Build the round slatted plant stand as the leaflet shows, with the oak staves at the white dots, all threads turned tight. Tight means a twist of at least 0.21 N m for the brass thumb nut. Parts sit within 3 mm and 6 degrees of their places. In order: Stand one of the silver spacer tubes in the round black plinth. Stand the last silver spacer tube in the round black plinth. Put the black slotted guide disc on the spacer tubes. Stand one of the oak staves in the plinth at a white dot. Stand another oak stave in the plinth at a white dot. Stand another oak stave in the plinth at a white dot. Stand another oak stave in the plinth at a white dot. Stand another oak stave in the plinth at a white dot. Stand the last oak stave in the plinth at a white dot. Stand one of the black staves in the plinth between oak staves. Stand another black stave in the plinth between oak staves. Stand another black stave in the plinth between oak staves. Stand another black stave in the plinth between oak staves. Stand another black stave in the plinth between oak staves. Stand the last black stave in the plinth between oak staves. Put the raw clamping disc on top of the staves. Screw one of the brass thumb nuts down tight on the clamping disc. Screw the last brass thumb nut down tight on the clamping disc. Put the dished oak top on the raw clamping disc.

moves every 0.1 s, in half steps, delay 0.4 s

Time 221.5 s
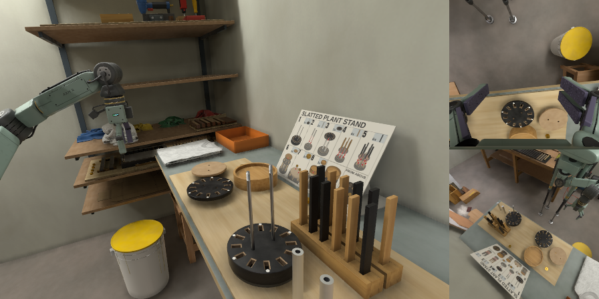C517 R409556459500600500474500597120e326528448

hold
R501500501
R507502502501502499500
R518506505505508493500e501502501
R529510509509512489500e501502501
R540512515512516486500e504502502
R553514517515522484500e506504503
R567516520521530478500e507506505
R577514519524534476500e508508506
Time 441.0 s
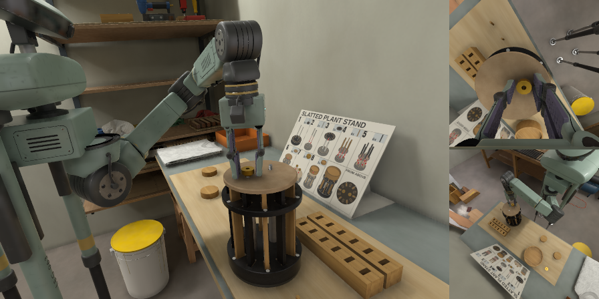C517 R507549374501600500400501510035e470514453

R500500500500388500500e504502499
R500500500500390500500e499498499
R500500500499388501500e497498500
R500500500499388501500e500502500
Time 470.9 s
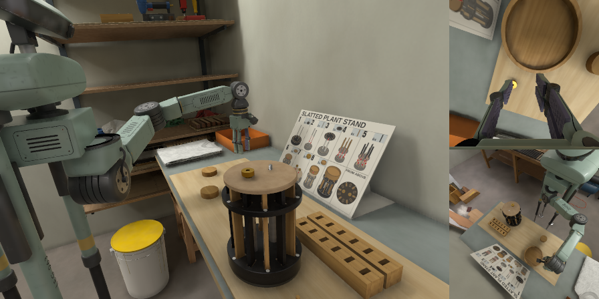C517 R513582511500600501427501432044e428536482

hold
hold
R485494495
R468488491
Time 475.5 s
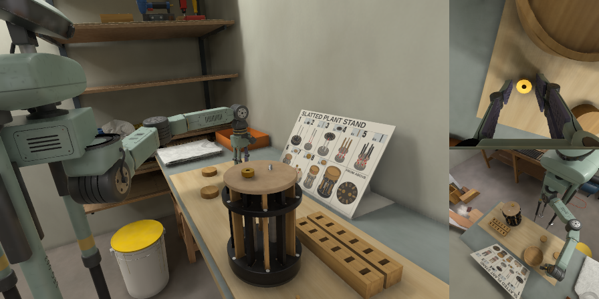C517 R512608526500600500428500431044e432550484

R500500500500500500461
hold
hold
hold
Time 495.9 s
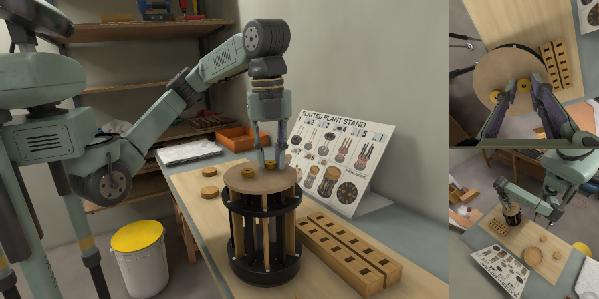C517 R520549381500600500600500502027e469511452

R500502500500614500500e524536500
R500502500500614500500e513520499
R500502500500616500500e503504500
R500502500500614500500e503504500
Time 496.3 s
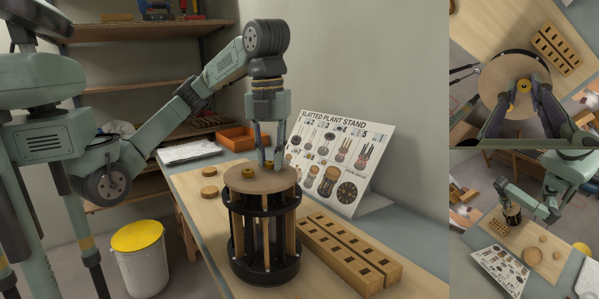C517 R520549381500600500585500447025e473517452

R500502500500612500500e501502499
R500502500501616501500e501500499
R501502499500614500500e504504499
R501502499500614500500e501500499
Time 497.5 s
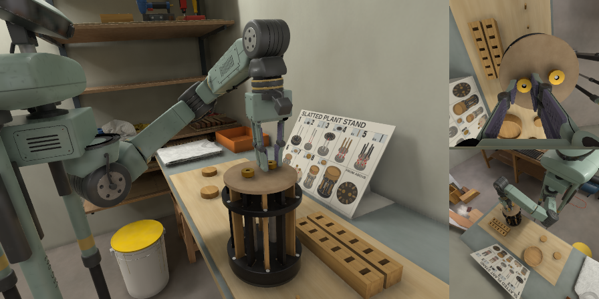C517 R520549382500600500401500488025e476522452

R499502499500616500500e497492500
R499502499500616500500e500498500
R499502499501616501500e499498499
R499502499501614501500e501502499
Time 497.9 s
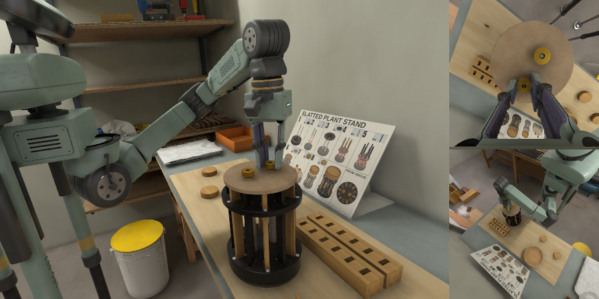C517 R520549381500600500423500564025e477523452

R499502499500612500500e501502499
R499502499500616500500
R499502499501608501500e521532497
R499500499501568501500
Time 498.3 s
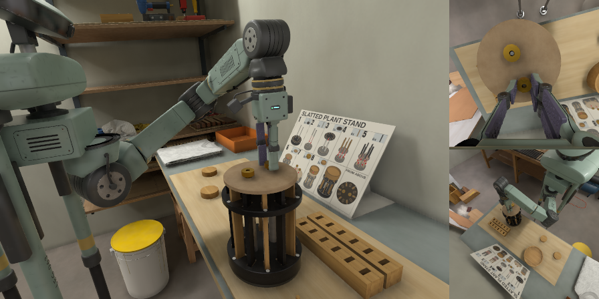C517 R520549381500600500495500600025e476522452

R499500499500526500500
hold
hold
R499500501500488500510
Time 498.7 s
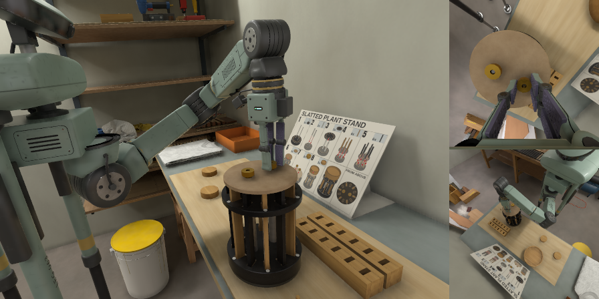C517 R520549381500600500566500575025e479526452

R499500501500468500500
R500500500500434500500
R500500500500406500500
R500500500501392499500
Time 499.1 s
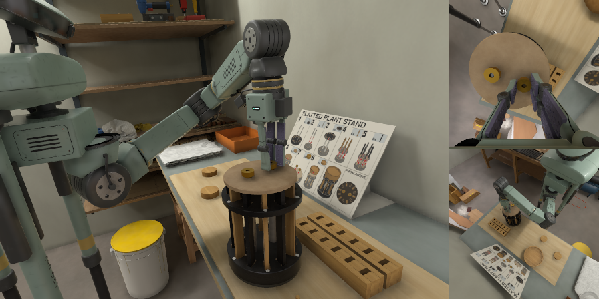C517 R520549381500600500569500572025e480527452

R500500500500386500500e462444500
R500500500499388499500e466452498
R500498500499388499500e483476499
R500500500500388500500e500502500
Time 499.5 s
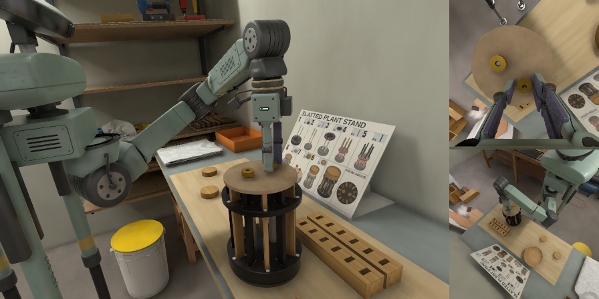C517 R520549381500600500524500597035e477522452

R500500500500386500500e500500500
R500500500500386500500e499500501
R500498500499386499500e501504501
R500500500499388499500e500502500
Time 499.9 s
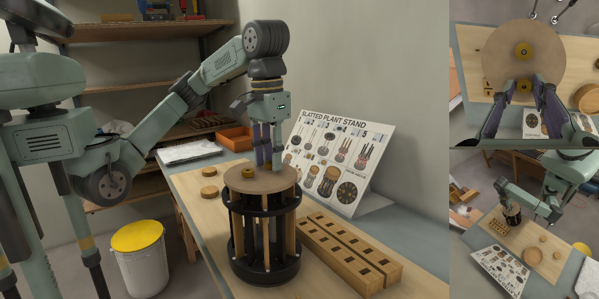C517 R520549381500600501446500584035e471514452

R500502500500388500500e499498499
R500500500500386500500e503502500
R500500500500386500500e500498500
R500500500500388500500e499496499
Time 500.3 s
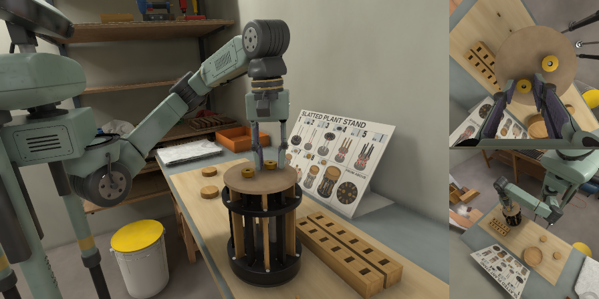C517 R520549381500600500402500518035e471514452

R500500500500386500500e503504500
R500500500500388500500e500500500
R500500500500388500500e497498500
R500500500500386500500e503504500
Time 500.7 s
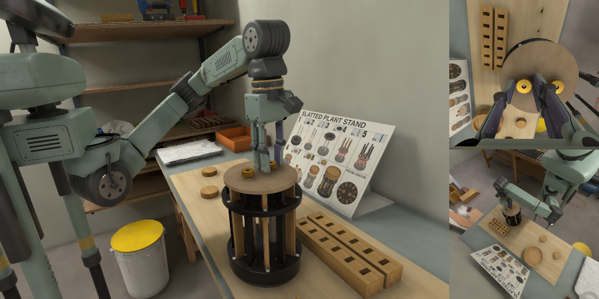C517 R520549381500600500419500441035e471514452

R500500500500386500500e500500500
R500500500500386500500e500498500
R500500500501388499500e503504500
R500500500501388499500e500500500
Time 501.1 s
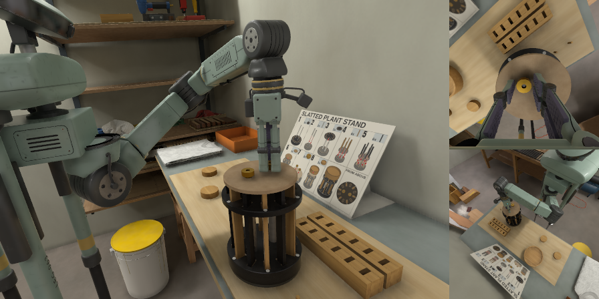C517 R520549381500600500487500401035e471514452

R500500500500388500500e497498500
R500500500500388500500e501504501
R500500500500392500465e497496500
R500500500500422500500
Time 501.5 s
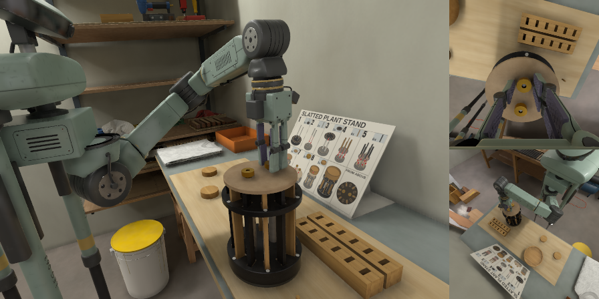C517 R520549381500600501564500423035e471514452

R500500500500452500500
R500500500500498500500
R500500500500538500500
R500500500500576500500
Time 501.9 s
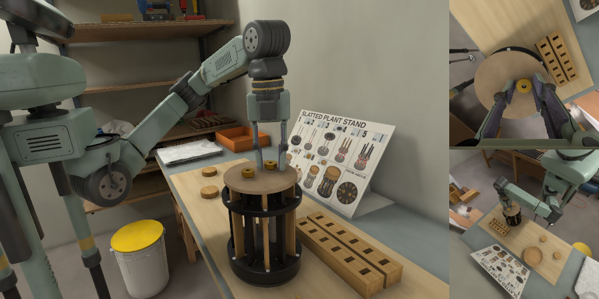C517 R520549381500600501599500490033e471514452

R500500500500602500500e534550504
R500500500500612500500
R500500500500614500500e524536500
R500500500500614500500e513518499
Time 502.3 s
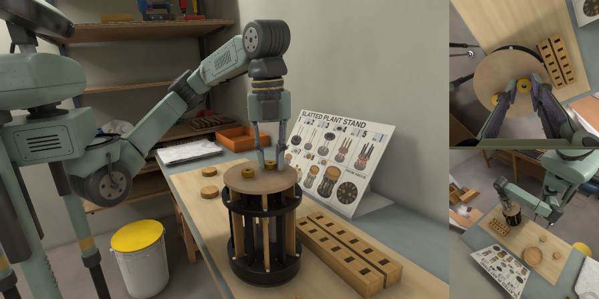C517 R520549381500600501599500483026e470513452

R501500501500616500500e503502500
R501500501501616501500e503504500
R500500500501612501500e501500499
R501500499501616501500e496492498
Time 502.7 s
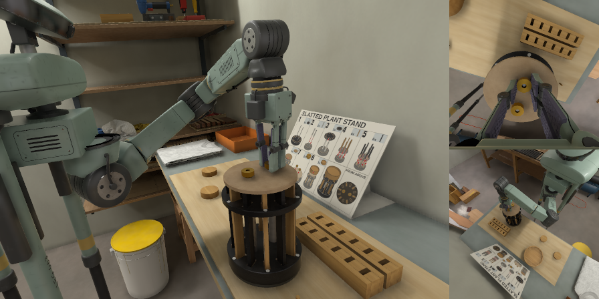C517 R520549381501600500557500418025e476522452

R501500499501614501500e499494499
R501500499501614501500e500498497
R501500499500614500500e499498499
R501500499500616500500e503504500
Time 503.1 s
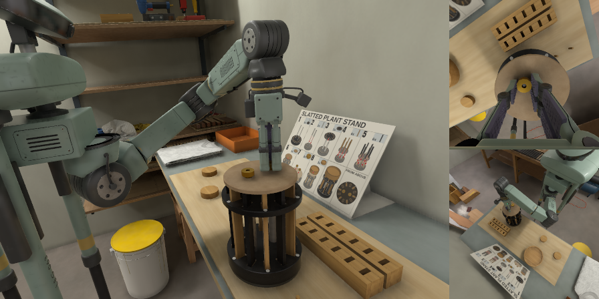C517 R520549381500600500478500402025e477523453

R501500499500614500500e500500500
R501500499500614500500e503504500
R500500497500616500500e501500499
R500500497500614500500e500498500
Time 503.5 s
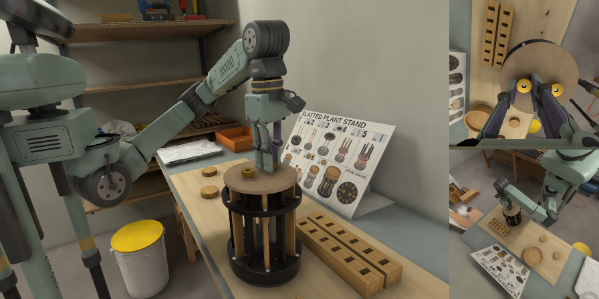C517 R520549382500600500414500450025e476522453

R499500499500614500500e499496499
R499500499501614501500e499496499
R499500499501616501500e499496499
R499500499501616501500e501500499
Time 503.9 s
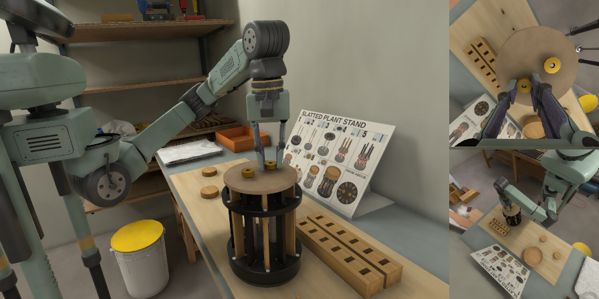C517 R520549382500600500404500529025e477523453

R499500499501614501500e499496499
R499500499501616501500e501500499
R499500499501616501500e501500499
R499500499501612501500
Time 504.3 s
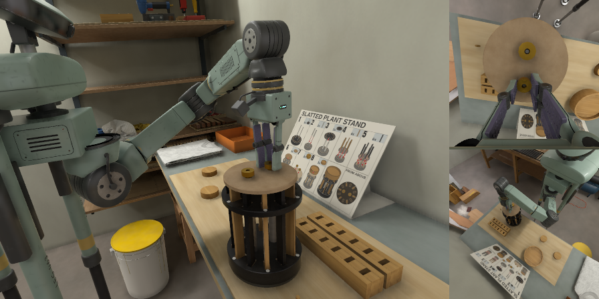C517 R520549381500600500456500590025e476522453

R499500499503606500500e522530494
R499500499501570499500
R499500501500528500500
hold
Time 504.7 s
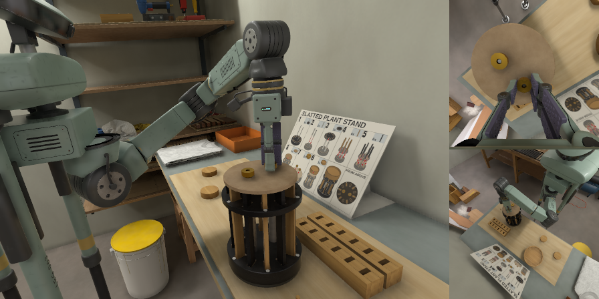C517 R520549381500600500536500593025e477523453

hold
R500500500500486500510
R500500500500468500500
R500500500500436500500
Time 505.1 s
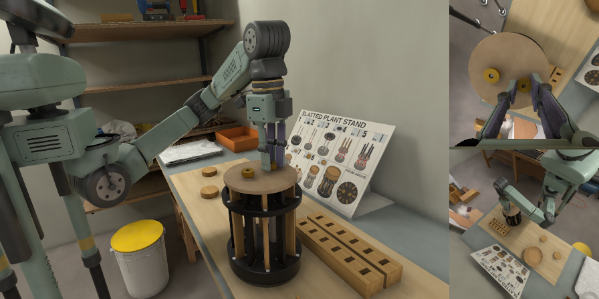C517 R520549381500600500570500571025e480527452

R500500500500406500500
R500500500501390499500e466450504
R500500500500386500500
R500500500499388499500
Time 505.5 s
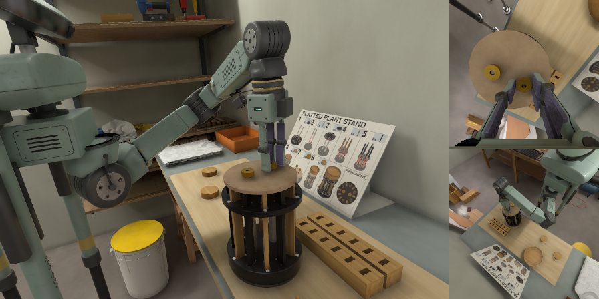C517 R520549381500600500558500581035e479526452

R500500500499388499500e483478499
R500498500500388500500e500502500
R500500500500388500500e500502500
R500500500500386500500e499498501
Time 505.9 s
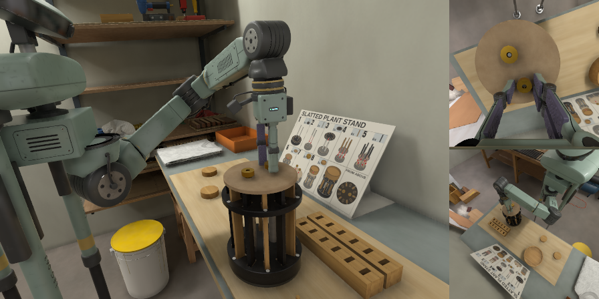C517 R520549381500600501483499599035e473517452

R500500500499386499500e503504503
R500500500499386499500e500500500
R500500500500388500500e497498500
R500498500500388500500e499498499
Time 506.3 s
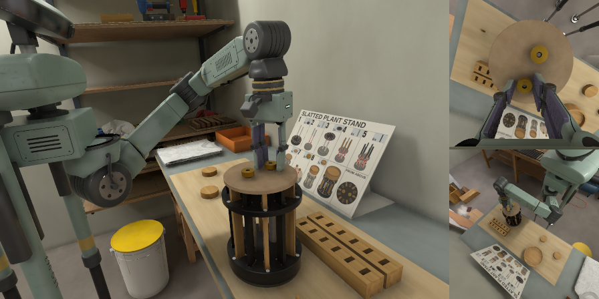C517 R520549381500600501417500556035e471514452

R500500500500388500500e500498500
R500500500500388500500e500500500
R500500500500386500500e500500500
R500500500500386500500e500500500
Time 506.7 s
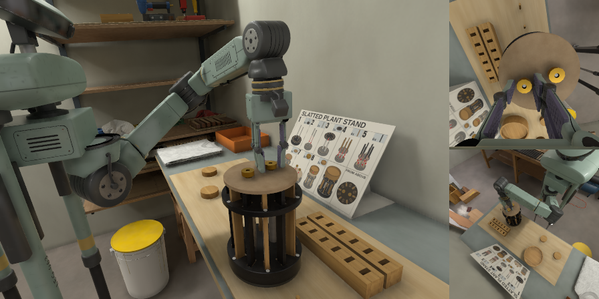C517 R520549381500600500403500478035e471514452

R500500500500386500500e500500500
R500500500500386500500e500500500
R500500500500388500500e500500500
R500500500501388499500e500500500
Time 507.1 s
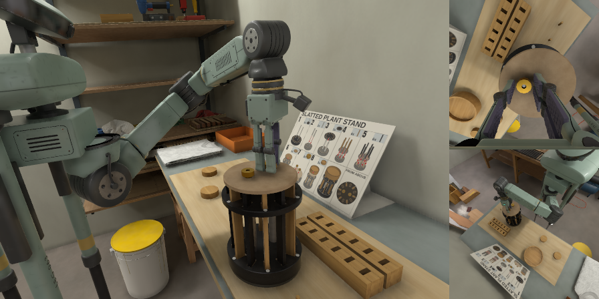C517 R520549381500600500449500414035e471514452

R500500500501386499500e500500500
R500500500500386500500e500500500
R500500500500386500500e500500500
R500500500500386500500e500502500
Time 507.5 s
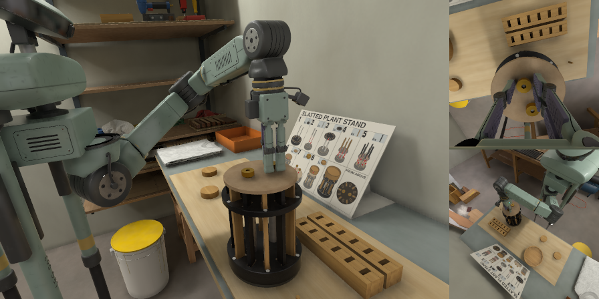C517 R520549381500600500527500404035e471514452

R500500500500392500465e496496501
R500500500500416500500
R500500500500450500500
R500500500500478500500
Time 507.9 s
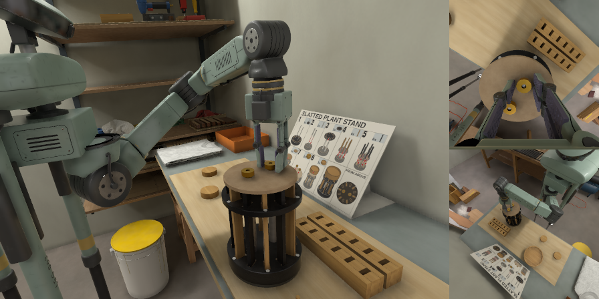C517 R520549381500600501589500454035e471514452

hold
hold
hold
hold
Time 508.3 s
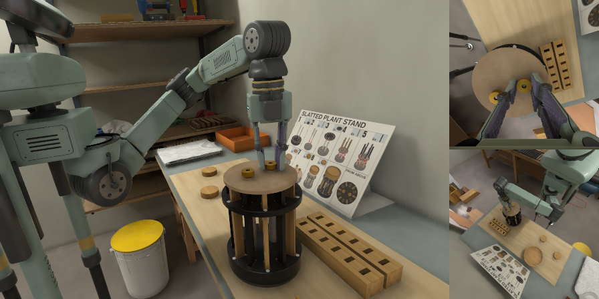C517 R520549381500600501600500504026e469511452

R500500500500522500500
R500500500500548500500
R500500500500578500500e527540506
R500500500500600500500
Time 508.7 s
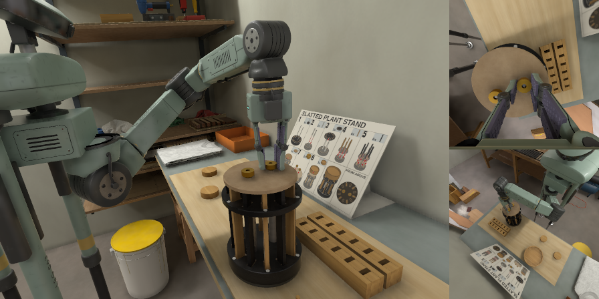C517 R520549381500600501600500505025e469511452

R500500500500610500500
R500500500500612500500e523534501
R500500500500612500500e516522499
R500500500500612500500e503504500
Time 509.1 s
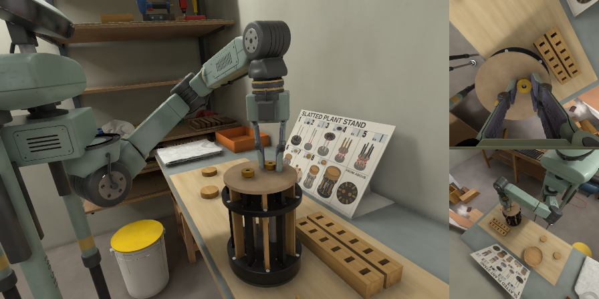C517 R520549381500600501593500464025e472515452

R500500500500614500500e501502499
R500500500500614500500e501500499
R501500499501614501500e500498500
R501500499501616501500e499496499
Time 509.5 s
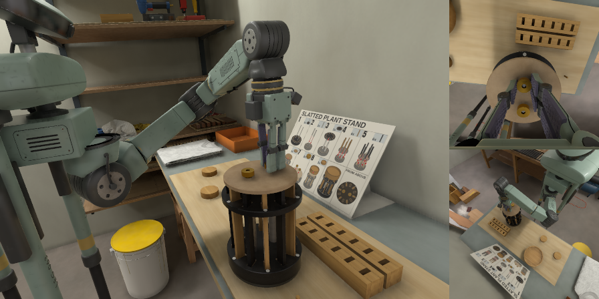C517 R520549381500600501538500408025e477523453

R501500499501612501500e499496499
R501500499500614500500e497494500
R501500499500614500500e501500499
R501500499500612500500e499498499
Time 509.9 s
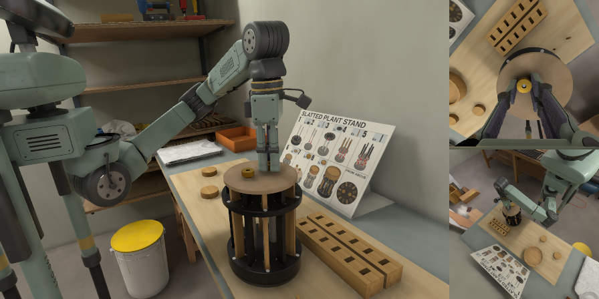C517 R520549381500600500458500409025e477523453

R500500500500482500500e500498500
hold
hold
hold
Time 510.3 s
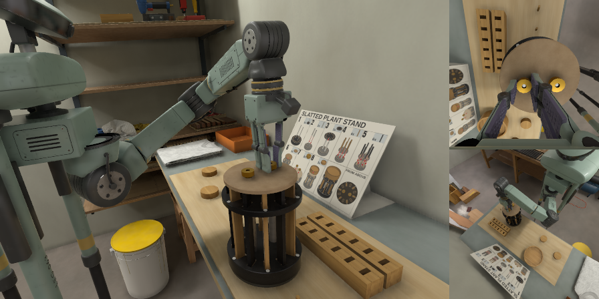C517 R520549381500600500406501466025e476522453

hold
R500500500500514500500
R500500500500530500500
R500500500500542500500e496496501
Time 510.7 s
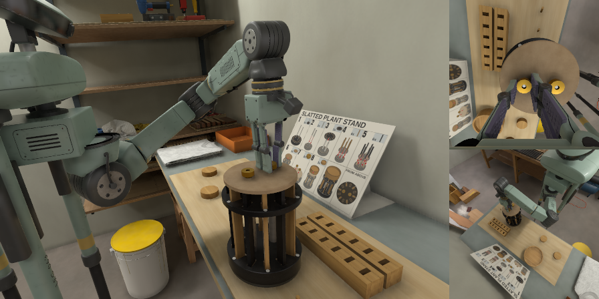C517 R520549381500600500413500451025e477522453

R500500500500544500500e490488501
R500500500500530500500
hold
hold
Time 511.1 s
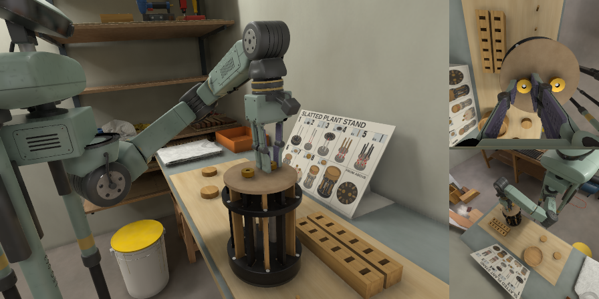C517 R520549381500600500408500461025e477523453

R500500500500506500513
hold
hold
hold
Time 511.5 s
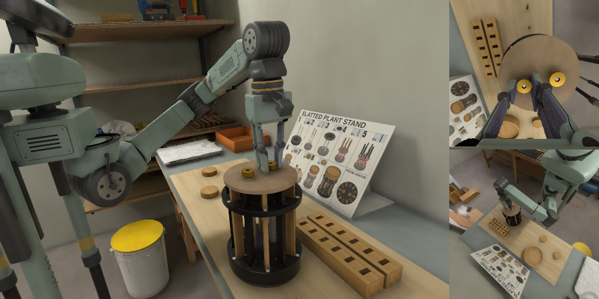C517 R520549381500600500403500475025e476521453

hold
hold
R500482500
R500464503500500500492
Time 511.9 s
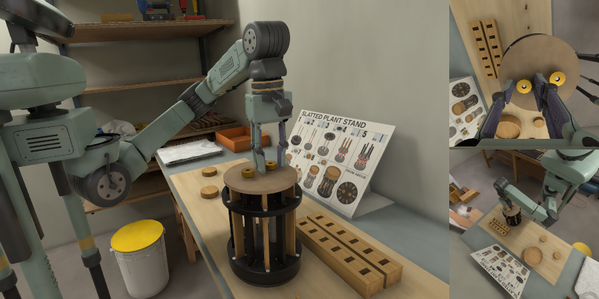C517 R520549381500600500403500477039e476522453

R499460514501494499500
R498472531501486499500
R497486559500472500500
R495494583499460501500
R494500600500450500500
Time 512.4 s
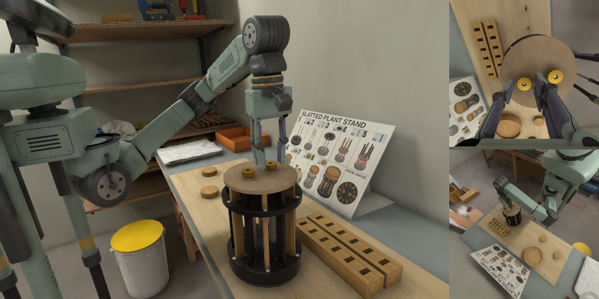C517 R520546382500600500403500478038e476520452

R495504605500446500500
R495516602500444500500
R494528600501442501500
R494546597501440501500
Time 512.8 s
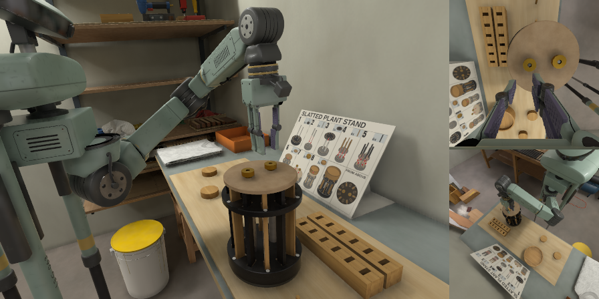C517 R520542393500600500408501460031e469518457

R494558586500440500500
R496568573500444500500
R498570561500450500500
R498556545500462500500
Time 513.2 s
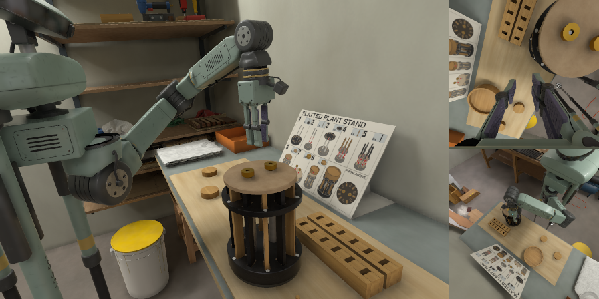C517 R518545414500600500432500427031e455520468

R497538527501476499500
R499518514501488499500
R500506506
hold
